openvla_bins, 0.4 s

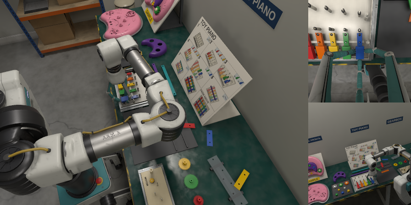R -147 -21 979, 7 58 81, -25 80 -55, 34, tips 0 -22 199, 22 12 200, -21 12 200. Base. Camera 812, -5 -58 -82

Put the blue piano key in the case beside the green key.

128 125 123 128 128 128 58 128 126 128 128 128 128 128 128 128 128 128 128
